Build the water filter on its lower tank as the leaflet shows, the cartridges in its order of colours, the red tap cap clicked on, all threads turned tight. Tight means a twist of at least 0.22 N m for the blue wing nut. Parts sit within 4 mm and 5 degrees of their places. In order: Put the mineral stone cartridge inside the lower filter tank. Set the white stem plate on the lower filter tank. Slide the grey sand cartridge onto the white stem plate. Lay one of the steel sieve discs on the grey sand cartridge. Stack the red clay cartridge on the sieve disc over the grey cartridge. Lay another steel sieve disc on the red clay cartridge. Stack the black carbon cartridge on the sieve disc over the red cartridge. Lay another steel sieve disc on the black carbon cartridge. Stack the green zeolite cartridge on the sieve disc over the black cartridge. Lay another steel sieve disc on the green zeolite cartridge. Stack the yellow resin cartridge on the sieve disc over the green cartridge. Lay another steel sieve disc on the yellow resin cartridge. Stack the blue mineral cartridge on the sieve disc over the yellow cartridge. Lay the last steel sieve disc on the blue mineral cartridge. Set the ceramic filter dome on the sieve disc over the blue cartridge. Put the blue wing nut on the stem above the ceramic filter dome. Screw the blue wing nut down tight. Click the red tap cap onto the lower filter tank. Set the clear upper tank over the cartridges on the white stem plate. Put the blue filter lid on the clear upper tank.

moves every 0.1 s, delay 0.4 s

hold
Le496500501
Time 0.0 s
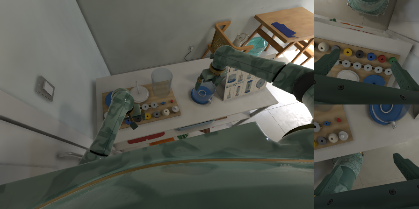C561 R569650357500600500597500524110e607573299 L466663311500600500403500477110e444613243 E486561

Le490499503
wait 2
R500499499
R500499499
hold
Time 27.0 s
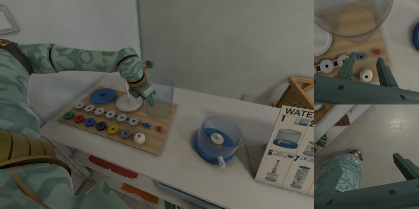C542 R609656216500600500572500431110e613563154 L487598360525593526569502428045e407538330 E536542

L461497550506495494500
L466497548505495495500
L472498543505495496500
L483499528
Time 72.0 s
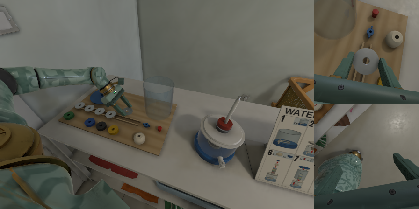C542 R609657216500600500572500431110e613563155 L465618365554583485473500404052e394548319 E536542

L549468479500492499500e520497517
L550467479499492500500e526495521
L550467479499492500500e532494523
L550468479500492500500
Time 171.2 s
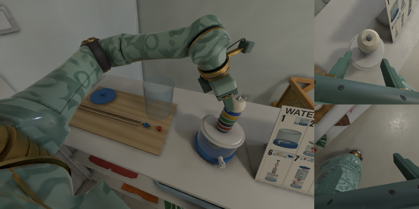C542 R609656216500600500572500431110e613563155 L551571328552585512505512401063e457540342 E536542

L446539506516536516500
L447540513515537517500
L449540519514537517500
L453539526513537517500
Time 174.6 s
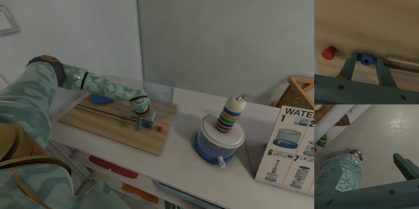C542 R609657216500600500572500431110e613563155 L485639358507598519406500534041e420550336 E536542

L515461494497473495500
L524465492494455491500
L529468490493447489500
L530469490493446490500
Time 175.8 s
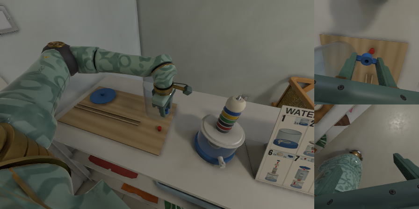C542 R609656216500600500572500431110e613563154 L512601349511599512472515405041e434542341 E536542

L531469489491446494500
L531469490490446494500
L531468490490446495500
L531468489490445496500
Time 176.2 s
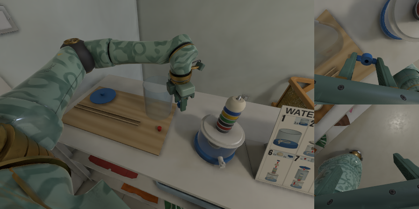C542 R609656216500600500572500431110e613563154 L526588344513599508551500414041e447540342 E536542

L531469489490446496500
L532470488490446496500
L533475488490447497500
L536479488489446497500
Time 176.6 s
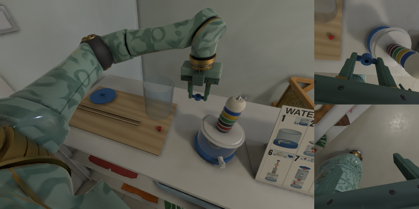C542 R609656216500600500572500431110e613563154 L538576340514599505594488469041e458538342 E536542

L537485487489446497500
L539489486489447497500
L539494486488449498500
L533498488490457499500
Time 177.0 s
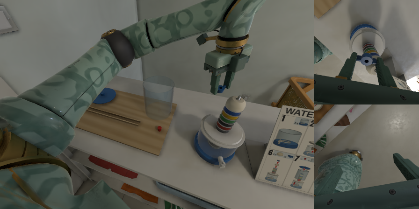C542 R609656216500600500572500431110e613563154 L552564335516599501585485550041e474534338 E536542

L519499493495475499500
hold
hold
hold
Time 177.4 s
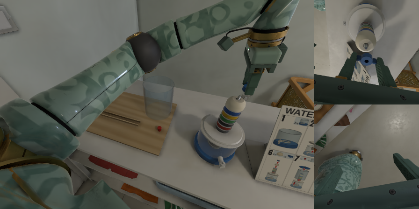C542 R609656216500600500572500431110e613563154 L569560330518598498525498597041e491534330 E536542

hold
L490503502
L481506504499500500500
L481508504
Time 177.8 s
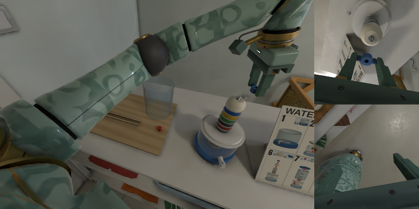C542 R609656216500600500572500431110e613563154 L572560329520598498512500599041e495534327 E536542

L488509503
L495509501
L499508500
L499508500
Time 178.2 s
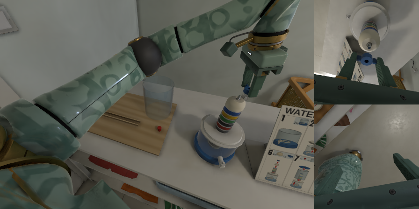C542 R609656216500600500572500431110e613563154 L567562330520598497512500599041e491536330 E536542

L499509500
L499510500
hold
hold
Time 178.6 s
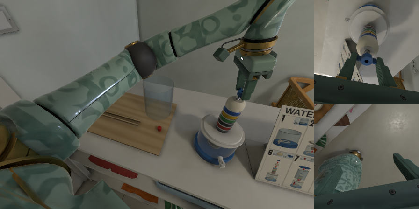C542 R609656216500600500572500431110e613563155 L565565330520598498512500599041e488539333 E536542

L501499500
L504488499
L513484498
L520488495
L515494496
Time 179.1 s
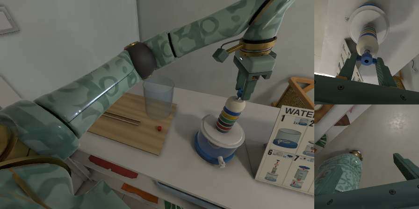C542 R609656216500600500572500431110e613563155 L565565331521598498512500599041e488540333 E536542

hold
hold
hold
hold
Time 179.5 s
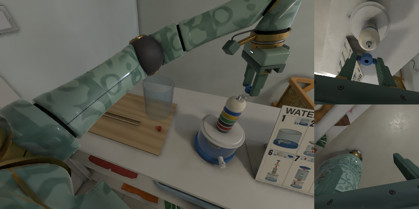C542 R609656216500600500572500431110e613563154 L570560329519598497512501599041e494534328 E536542

hold
L490503501
L482506503501499500500
L483509503
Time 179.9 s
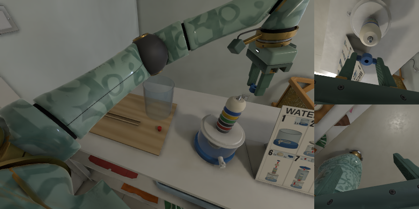C542 R609656216500600500572500431110e613563154 L572560329520598497512501599041e495534327 E536542

L489510501500500500500
L496509500
L499508500
L499508500
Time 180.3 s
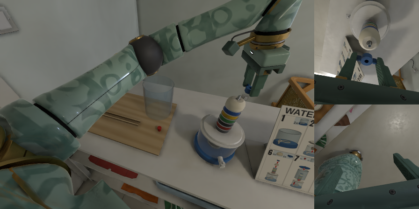C542 R609656216500600500572500431110e613563154 L568561330520598498511500599041e491536330 E536542

L499509500
L499510500
hold
hold
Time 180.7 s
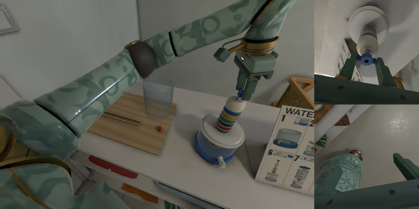C542 R609656216500600500572500431110e613563154 L565565330520598498511500599041e488539332 E536542

L499506500
L499503500
L498500500
L498498500
hold
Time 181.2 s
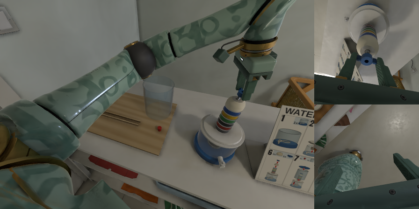C542 R609656216500600500572500431110e613563155 L565565330521598499511499599041e488539333 E536542

L499498500
hold
hold
L500502500
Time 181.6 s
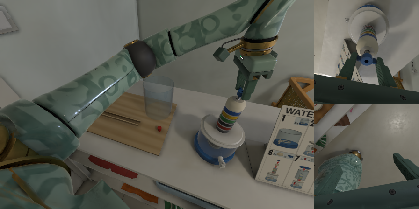C542 R609656216500600500572500431110e613563154 L565564330520598498511500599041e488538332 E536542

L500505499
L500507499
L500506500
L499503500
hold
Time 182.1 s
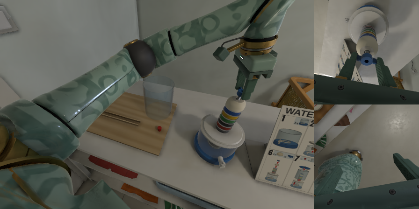C542 R609656216500600500572500431110e613563154 L565565330520598498511500599041e488539332 E536542

hold
L500501499501522500500
L500501499501544501500
L499501499501552501500
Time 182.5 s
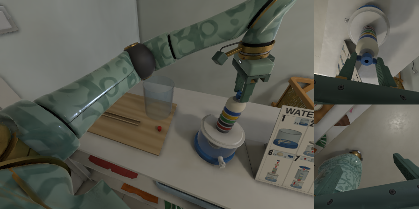C542 R609656216500600500572500431110e613563154 L565567330520598498511500599041e487540333 E536542

L499501499501554501500
L499501500501553501500
L499501500501553501500
L498501500501553501500
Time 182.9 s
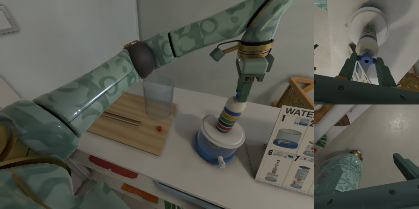C542 R609656216500600500572500431110e613563154 L565567330517598490550500586041e488537332 E536542

L498501500500553501500
L498501500501553501500
L499501501501552501500
L499501501501553501500
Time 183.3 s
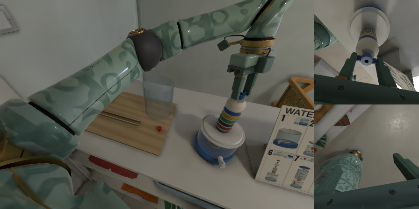C542 R609656216500600500572500431110e613563154 L565567330505598481597500524041e494529327 E536542

L499501501501553501500
L499501501501553501500
L499501501501552501500
L499501501501553501500
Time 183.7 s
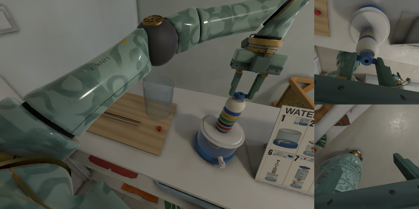C542 R609656216500600500572500431110e613563154 L564567330492598482590499456041e500524321 E536542

L499501501501553501500
L499501501501552501500e495494504
L500501501501553501500
L500501501501553501500
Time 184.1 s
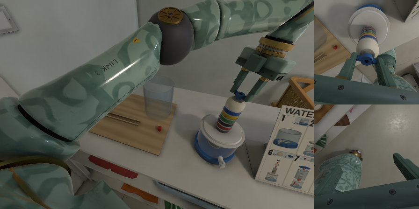C542 R609656216500600500572500431110e613563155 L564567330481598495522499402041e505520314 E536542

L500501501501553500500
L500501501501553500500
L500501501500553501500
L500501500500552501500
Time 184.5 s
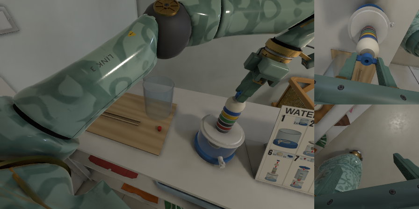C542 R609656216500600500572500431110e613563155 L564567330482598508454499411041e503518316 E536542

L500501500500553500500e482501515
L500501500500553501500
L500501500500553501500
L500501499500552501500
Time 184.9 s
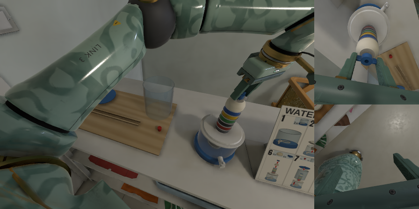C542 R609656216500600500572500431110e613563155 L564567331494598519405500470041e496515320 E536542

L500501499500548501500
L500501499501530501500
L500501499501511501500
hold
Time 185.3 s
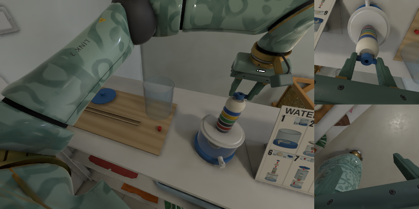C542 R609657216500600500572500431110e613563155 L565567331512598516417500556041e486515327 E536542

hold
L500500500500500500500
hold
hold
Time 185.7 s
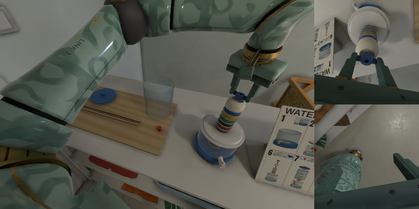C542 R609657216500600500572500431110e613563155 L565567331517598511443501582041e484516329 E536542

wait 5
L499500500500498501511
L499501500500492501500
L499501500498474503500
L498500500496456504500
L498499500494448503500
L499499500494447502500
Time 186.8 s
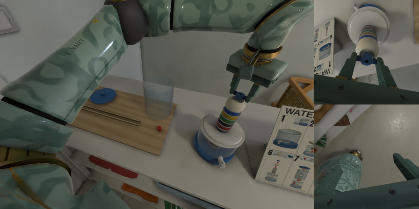C542 R609657216500600500572500431110e613563154 L565567331516598511441500581052e484516328 E536542

L499500499493447501500
L500500498493446499500
L500500499495446498500
L500500499496446498500
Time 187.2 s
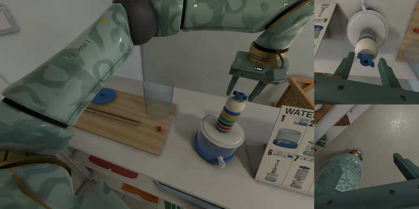C542 R609657216500600500572500431110e613563155 L564567331505599511407500538052e489515325 E536542

L500500499498447498500
L500500500500446499500
L500500500500447499500e499507504
L500499499500447499500
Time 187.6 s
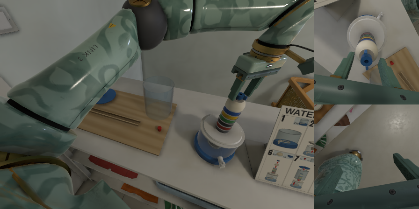C542 R609657216500600500572500431110e613563154 L564568330499600502413500450052e493518324 E536542

L499499500500446499500
L499499500501446500500
L499500500501446500500
L500500499500447499500
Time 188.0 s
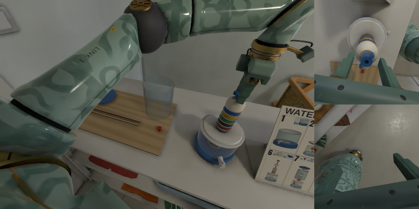C542 R609657216500600500572500431110e613563155 L565568330500600500467500406052e493520324 E536542

L500500500500446499500
L500499500500447499500
L499500499500447500500e501509502
L499500499500446500500
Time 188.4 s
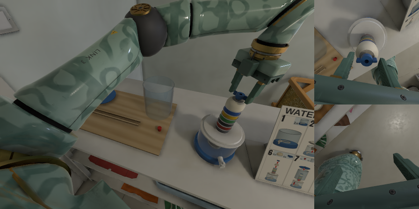C542 R609656216500600500572500431110e613563155 L564567330500600500545501411052e493521325 E536542

L500500500500446500500
L500499500500447499500
L499499500501446499500
L499499500500446500500
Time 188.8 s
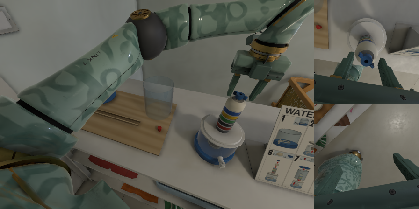C542 R609656216500600500572500431110e613563155 L564568330500600500598500482052e494525326 E536542

L500500500500446500500
L500500499500450500500
L499500499500469500500
L499499499500489500500
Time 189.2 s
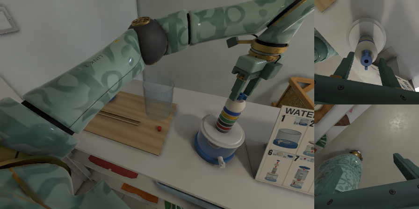C542 R609656216500600500572500431110e613563154 L564567330500600501586499550052e494527326 E536542

hold
hold
L500500500500503500460
L500500500500505500460
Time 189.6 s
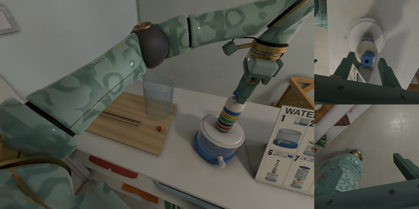C542 R609656216500600500572500431110e613563154 L564567330500600500537500593052e495529326 E536542

L499500500500509500460
L499500499500516500477
L499500499500531500500
L499500500500546500500
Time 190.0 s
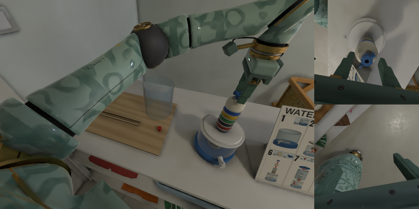C542 R609656216500600500572500431110e613563154 L564567330500600500536500593051e495528326 E536542

L499500500500553500500e500496500
L499500500500554500500
L499500500501554500500
L500500500501554501500
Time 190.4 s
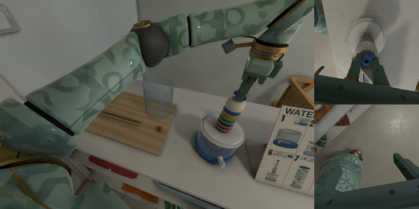C542 R609657216500600500572500431110e613563154 L564567330500600500568500574022e494527326 E536542

L500500500500555501500
L500500500500554500500
L499500500500554500500
L499500500501555500500
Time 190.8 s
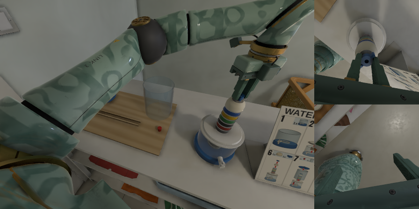C542 R609657216500600500572500431110e613564155 L565568330501600501600499502022e494525326 E536542

L499500500501554501500
L499500500500554501500e502499499
L500500500500555501500
L500500500501555500500
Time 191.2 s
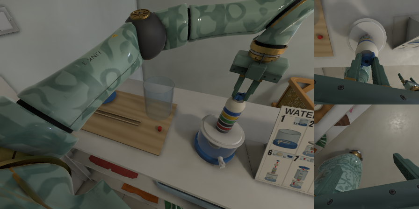C542 R609657216500600500572500431110e613564155 L565568330501600500576499436022e493523326 E536542

L500500500501554500500
L499500500501554501500
L499500500501554501500
L499500500500555500500
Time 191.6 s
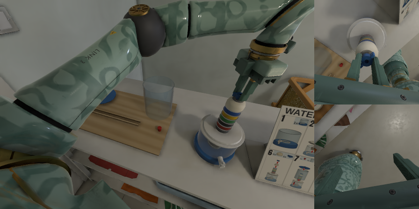C542 R609657216500600500572500431110e613563154 L564568330501600500495500400022e493520325 E536542

L499500500500555500500
L499500500500554501500
L499500500501554501500
L499500500501555500500
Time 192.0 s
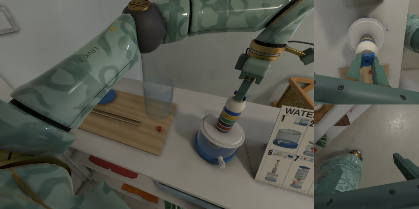C542 R609657216500600500572500431110e613563155 L564568330501600500431500427022e492519325 E536542

L499500500500554501500
L499500500500550501500
L499500500500532500500
hold
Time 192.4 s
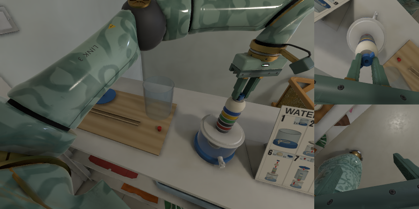C542 R609657216500600500572500431110e613563155 L564568330501600500401501511022e492517324 E536542

hold
hold
L499500500500497501530
L499500500500492500500
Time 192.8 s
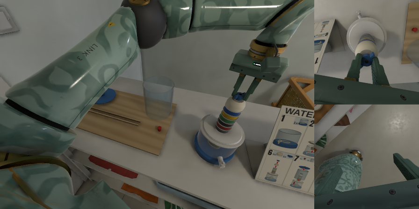C542 R609657216500600500572500431110e613563155 L565568330501600499423501564022e493516323 E536542

L499500499500475500500
L499500499500458500500e501504502
L500500499501449500500
L500500500501449499500
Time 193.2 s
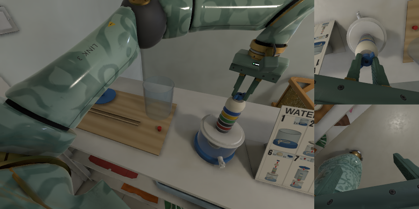C542 R609657216500600500572500431110e613563155 L564568330500600499422500562048e493516323 E536542

L500500500500449499500
L500500500500448499500
L500499500500448500500
L499499499500448500500
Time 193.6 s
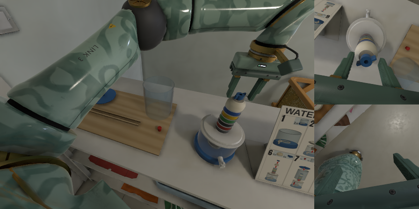C542 R609657216500600500572500431110e613563154 L564568330500600500401500514052e493517324 E536542

L499500499500448499500e499506504
L499500500500447499500
L500500500500448499500
L500499500500448500500
